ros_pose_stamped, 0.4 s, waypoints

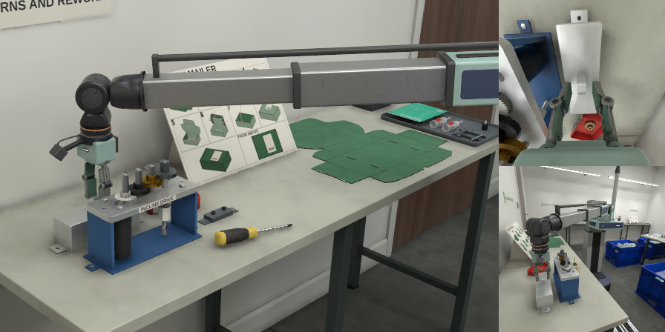R 760 -740 878, 0 0 -100, 0 -100 0, 36. Camera 1678 520 1581, -69 -62 -38, -68 73 5
pose: {position: {x: 0.7599, y: -0.7399, z: 0.8778}, orientation: {x: -1.000, y: 0.001, z: 0.000, w: 0.000}}
gripper: {position: 0.0357}

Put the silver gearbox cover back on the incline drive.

pose: {position: {x: 0.7598, y: -0.7400, z: 0.8614}, orientation: {x: -1.000, y: 0.001, z: 0.000, w: 0.000}}
